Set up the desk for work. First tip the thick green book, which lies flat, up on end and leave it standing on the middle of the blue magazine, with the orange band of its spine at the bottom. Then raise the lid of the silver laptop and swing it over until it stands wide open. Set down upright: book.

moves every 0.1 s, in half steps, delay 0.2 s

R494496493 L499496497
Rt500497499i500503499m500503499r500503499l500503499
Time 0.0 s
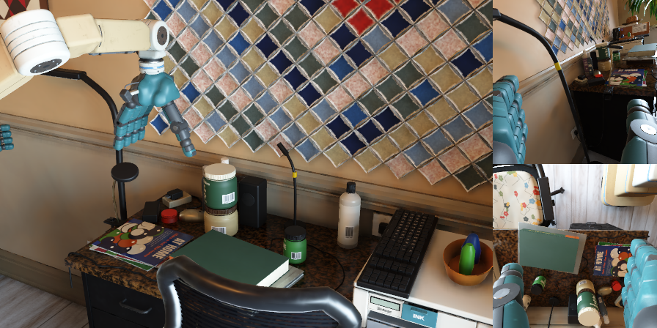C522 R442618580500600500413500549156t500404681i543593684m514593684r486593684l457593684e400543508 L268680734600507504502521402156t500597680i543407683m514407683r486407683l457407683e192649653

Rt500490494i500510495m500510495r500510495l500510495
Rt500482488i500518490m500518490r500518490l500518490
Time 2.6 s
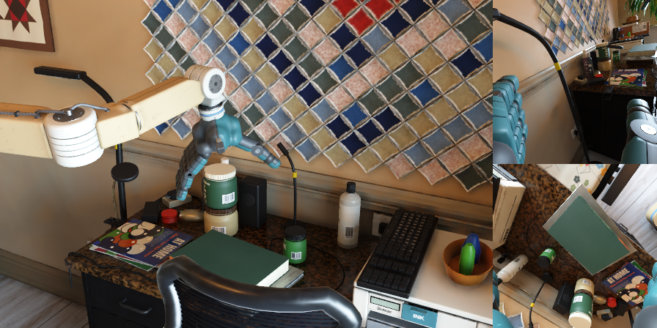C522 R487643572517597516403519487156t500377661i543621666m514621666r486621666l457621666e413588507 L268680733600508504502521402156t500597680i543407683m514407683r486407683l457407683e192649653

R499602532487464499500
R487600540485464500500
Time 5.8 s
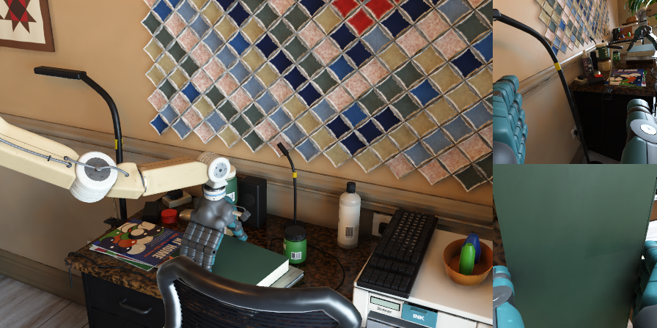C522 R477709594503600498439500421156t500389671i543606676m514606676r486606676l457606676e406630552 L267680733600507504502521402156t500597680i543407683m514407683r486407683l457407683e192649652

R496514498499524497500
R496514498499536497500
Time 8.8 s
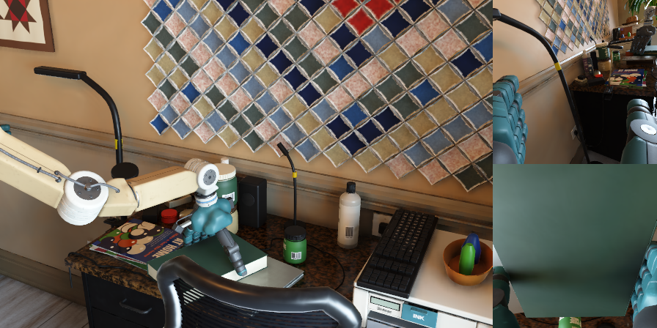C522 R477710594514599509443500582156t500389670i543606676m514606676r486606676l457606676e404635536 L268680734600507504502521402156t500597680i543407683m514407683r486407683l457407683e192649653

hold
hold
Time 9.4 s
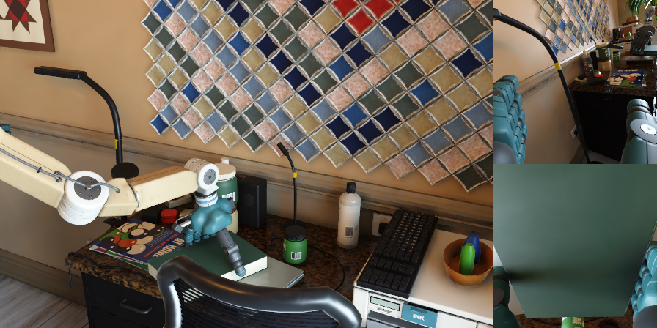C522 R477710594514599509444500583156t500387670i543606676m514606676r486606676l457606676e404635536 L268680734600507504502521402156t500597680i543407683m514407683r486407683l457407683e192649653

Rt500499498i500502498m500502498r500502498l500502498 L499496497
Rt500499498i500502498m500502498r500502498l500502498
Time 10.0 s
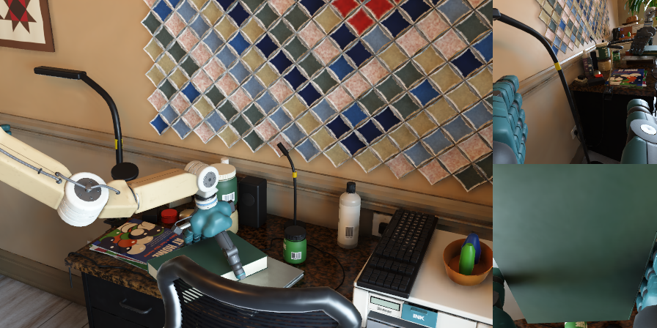C522 R477712593514599509447500585156t500382665i543615670m514615670r486615670l457615670e403636535 L268680734600508504502521402156t500597680i543407683m514407683r486407683l457407683e192649653

Rt500501500
Rt500501501i500499500
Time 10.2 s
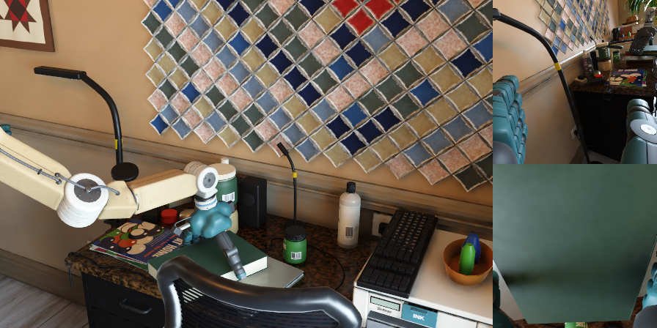C522 R477712593515598509447500585156t500377661i543620666m514620666r486620666l457620666e403636535 L268680734600508504502521402156t500597680i543407683m514407683r486407683l457407683e192649652

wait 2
R496478498t500507505i500494503m500494503r500494503l500494503
R495456496502500501500t500512510i500488508m500488508r500488508l500488508
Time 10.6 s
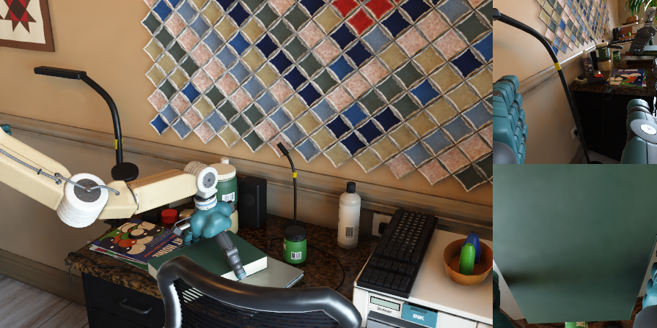C522 R477712593515598509447500585156t500378662i543620667m514620667r486620667l457620667e403636535 L268680734600508504502521402156t500597680i543407683m514407683r486407683l457407683e192649652

R495442487509502499500t500512510i500487509m500487509r500487509l500487509
R490442478518504499500t500511509i500489507m500489507r500489507l500489507
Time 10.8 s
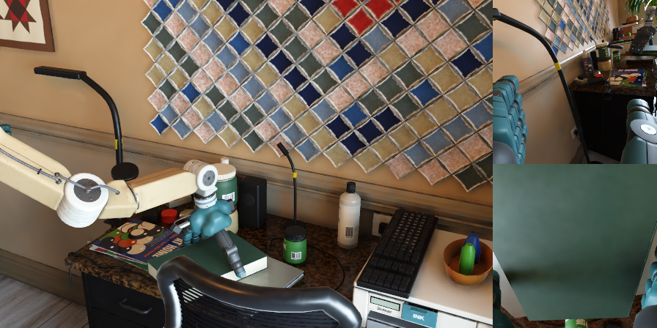C522 R477709593515598509447500585156t500380663i543617668m514617668r486617668l457617668e403636534 L268680734600508504502521402156t500597680i543407683m514407683r486407683l457407683e192649652

R479448467527504498500t500512509i500489507m500489507r500489507l500489507
R471454461535506500500t500513509i500487508m500487508r500487508l500487508
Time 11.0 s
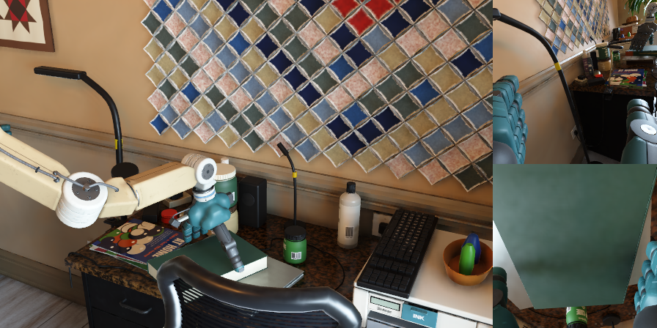C522 R476703592516598513448497585156t500387669i543608674m514608674r486608674l457608674e404634529 L268680734600507504502521402156t500597680i543407683m514407683r486407683l457407683e192649652

R463458460537508501500t500514508i500489507m500489507r500489507l500489507
R459458465538510499500t500516505i500489504m500489504r500489504l500489504
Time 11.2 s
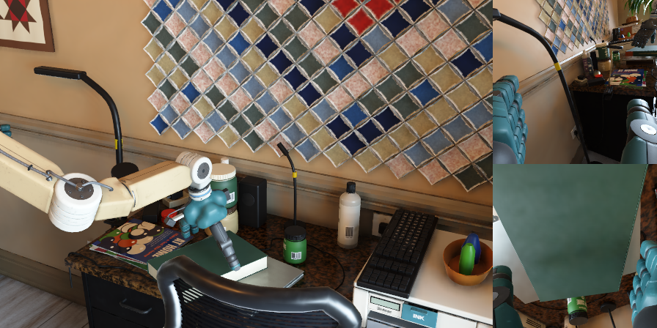C522 R474698589517596523450488586156t500392674i543602678m514602678r486602678l457602678e404630518 L268680734600507504502521402156t500597680i543407683m514407683r486407683l457407683e192649652

R457460468536512498500t500518503i500488502m500488502r500488502l500488502
R457462473534514497500t500511501i500488500m500488500r500488500l500488500
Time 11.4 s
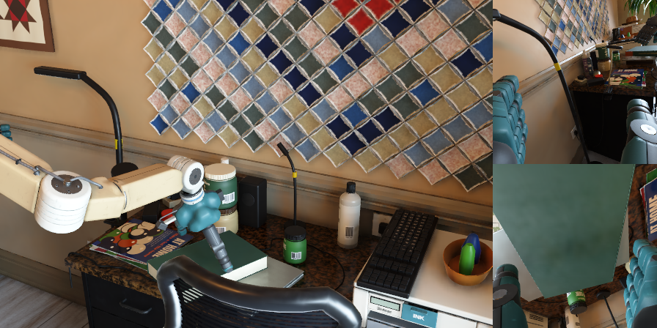C522 R470694585518592535453477585156t500400678i543595683m514595683r486595683l457595683e403622504 L268679733600507504502521402156t500597680i543407683m514407683r486407683l457407683e192649652

R460470476535514495500t500511500i500489500m500489500r500489500l500489500
R459476478535516495500t500511500i500489500m500489500r500489500l500489500
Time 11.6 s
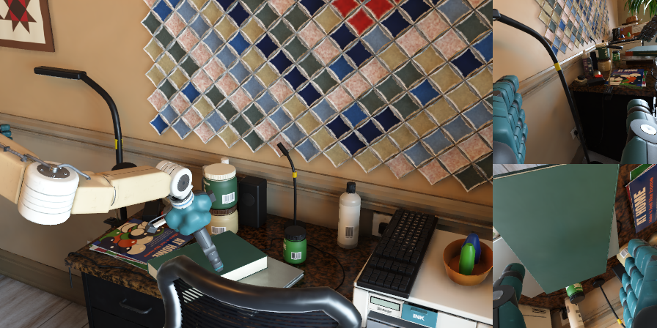C522 R466690582521587545457467584151t500410681i543587684m514587684r486587684l457587684e401611492 L268679733600507504502521402156t500597680i543407683m514407683r486407683l457407683e192649653

R458480477535516495500t500511500i500489500m500489500r500489500l500489500
R455484478535514495500t500510500i500489500m500489500r500489500l500489500
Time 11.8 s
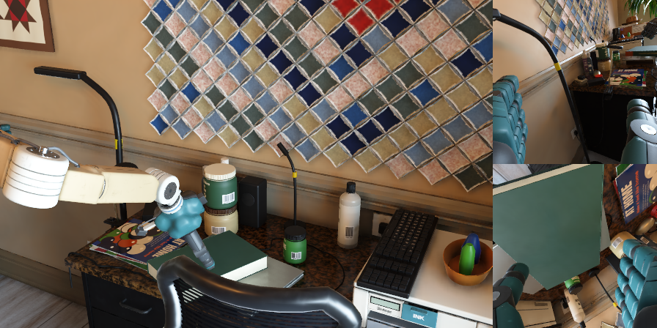C522 R462687580526580555461457581139t500415681i543580684m514580684r486580684l457580684e400600485 L268680734600507504502521402156t500597680i543407683m514407683r486407683l457407683e193649653

R452488475535514495500t500510500i500489500m500489500r500489500l500489500
R452488470533514495500t500510500i500489500m500489500r500489500l500489500
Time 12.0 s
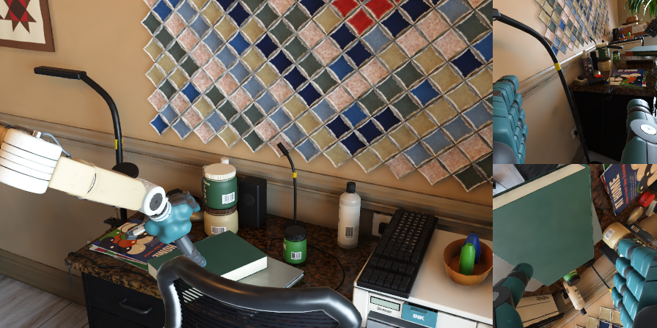C522 R457685578531572563465447578125t500422681i543573684m514573684r486573684l457573684e398591482 L268680734600507504502521402156t500597680i543407683m514407683r486407683l457407683e193649653

R452490466530516496500t500510500i500496500m500496500r500496500l500496500
R453492462530520496500t500509500i500496500m500496500r500496500l500496500
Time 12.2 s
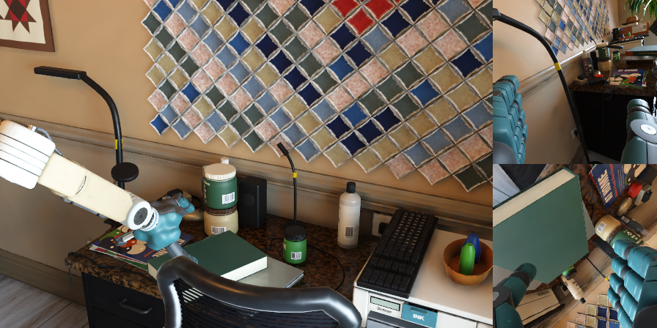C522 R451684574537560571469436571111t500428681i543565684m514565684r486565684l457565684e395586477 L268680734600508504502521402156t500597680i543407683m514407683r486407683l457407683e193649653

R457496459530522496500t500503500i500496500m500496500r500496500l500496500
R460498461529522497500t500503500
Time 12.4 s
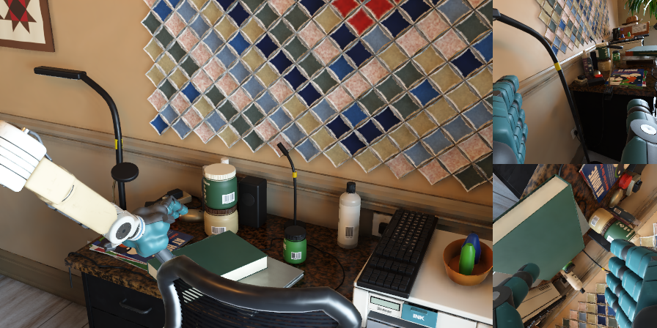C522 R448683571541554573472431567105t500432681i543563684m514563684r486563684l457563684e393586475 L268680734600508504502521402156t500597680i543407683m514407683r486407683l457407683e193649653

R463504464529524499500t500500499i500500499m500500499r500500499l500500499
R465510470527526498500t500508500i500498500m500498500r500498500l500498500
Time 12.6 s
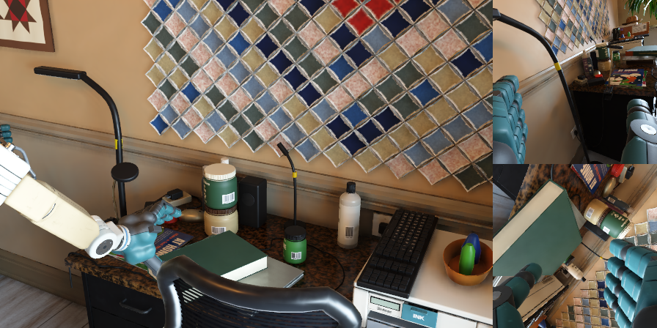C522 R443683566550543575478423559100t500435681i543560684m514560684r486560684l457560684e383594466 L268680733600508504502521402156t500597680i543407683m514407683r486407683l457407683e193649653

R469516476524528500500t500502500i500499500m500499500r500499500l500499500
R471520485523528501500t500505500i500497500m500497500r500497500l500497500
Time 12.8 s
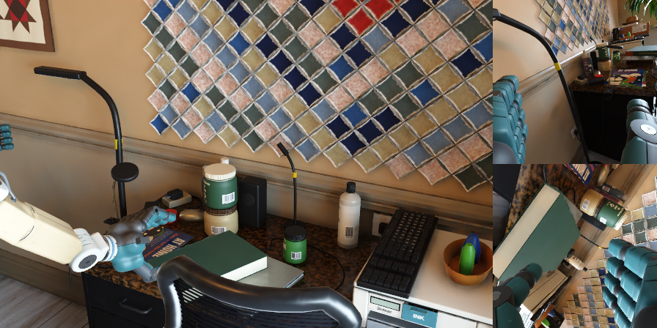C522 R440684563556537574482418555099t500435681i543561683m514561683r486561683l457561683e379598464 L268680733600508504502521402156t500597680i543407683m514407683r486407683l457407683e193649653

R473526493523528503500t500499500i500499500m500499500r500499500l500499500
R474530500523526503500
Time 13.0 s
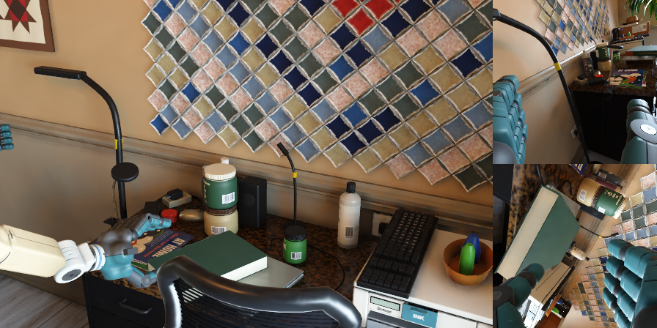C522 R437686561564531571487414549095t500438681i543559684m514559684r486559684l457559684e368609459 L268679733600508504502521402156t500597680i543407683m514407683r486407683l457407683e193649653

R479532504522526505500t500499500i500501500m500501500r500501500l500501500
R483536508524528506500
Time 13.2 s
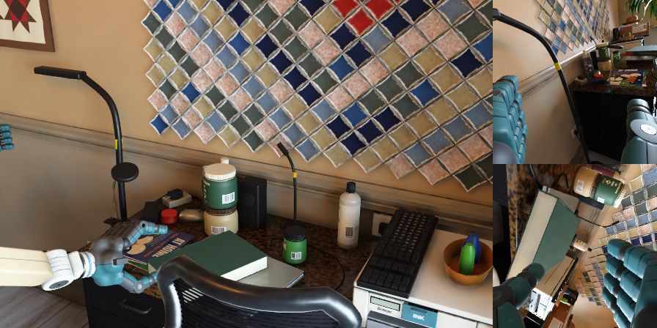C522 R434689561571525566493410542094t500439681i543559683m514559683r486559683l457559683e357621459 L268680734600508504502521402156t500597680i543407683m514407683r486407683l457407683e193649653

R484540511524530506500
R485542509520530504500
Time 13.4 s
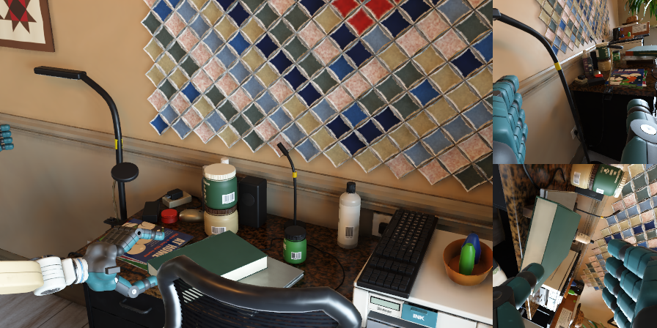C522 R432692561577521560498406535095t500438681i543559683m514559683r486559683l457559683e346632462 L268680734600508504502521402156t500597680i543407683m514407683r486407683l457407683e193649653

R486544507519530506500
R487546505519530506500
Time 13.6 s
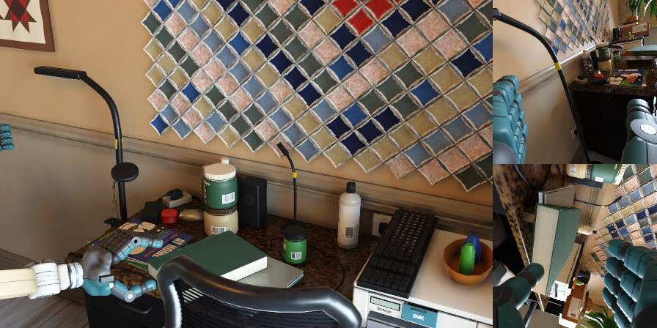C522 R431697563583517553504403526095t500438681i543559683m514559683r486559683l457559683e337643468 L268680734600508504502521402156t500597680i543407683m514407683r486407683l457407683e193649653

R482548505517530505500
R478548506517530505500
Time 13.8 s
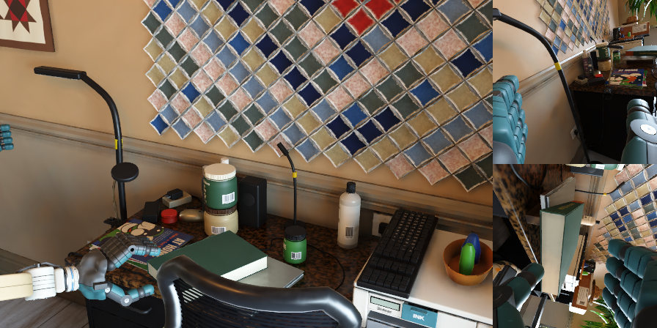C522 R429703564590515542509402516095t500438681i543559683m514559683r486559683l457559683e326654479 L267680734600508504502521402156t500597680i543407683m514407683r486407683l457407683e193649653

R481538505514526504500
R486528503509518504500
